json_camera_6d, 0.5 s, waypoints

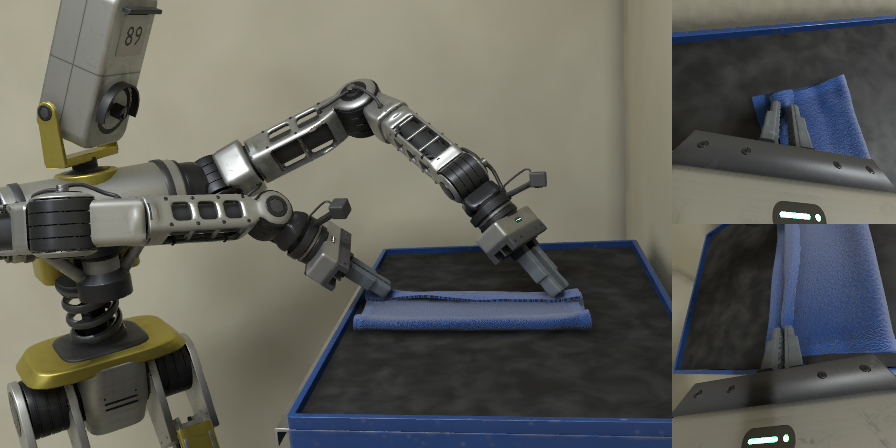R 70 96 1203, 82 52 23, -5 46 -89, 4. L 319 89 1134, 60 76 -24, -60 24 -76, 12. Camera 1364, -10 -97 -23
{"right": {"position": [0.070, 0.096, 1.203], "rotation": [0.566, -0.720, -0.402, -0.045, 0.459, -0.887], "gripper": 0.004}, "left": {"position": [0.319, 0.089, 1.134], "rotation": [0.525, -0.603, -0.601, -0.601, 0.238, -0.763], "gripper": 0.012}}

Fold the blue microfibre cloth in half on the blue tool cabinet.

{"right": {"position": [0.070, 0.097, 1.206], "rotation": [0.567, -0.718, -0.403, -0.045, 0.462, -0.886], "gripper": 0.024}, "left": {"position": [0.321, 0.090, 1.139], "rotation": [0.527, -0.601, -0.601, -0.599, 0.238, -0.764], "gripper": 0.024}}
